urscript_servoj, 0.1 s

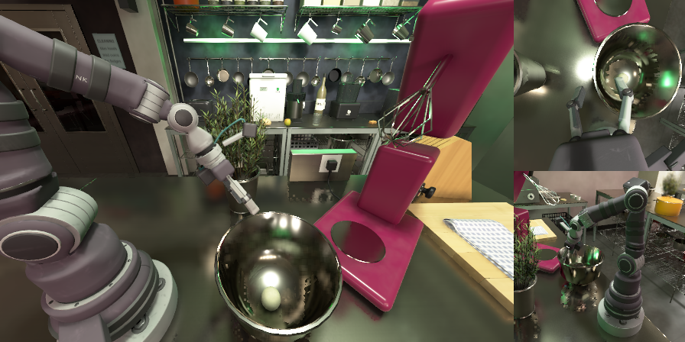R joints 25 -1 28 130 24 30 -1, 241 -75 179, 33 -35 -88, -25 -93 27, 51. Camera 65 -278 411, 62 60 -51, 69 -72 0
servoj([0.4447, -0.0242, 0.4923, 2.2662, 0.4173, 0.5151, -0.0246])
rq_move(114)

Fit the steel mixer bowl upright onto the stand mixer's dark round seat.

servoj([0.4354, 0.1375, 0.4896, 2.3096, 0.4525, 0.3312, 0.0109])
rq_move(137)
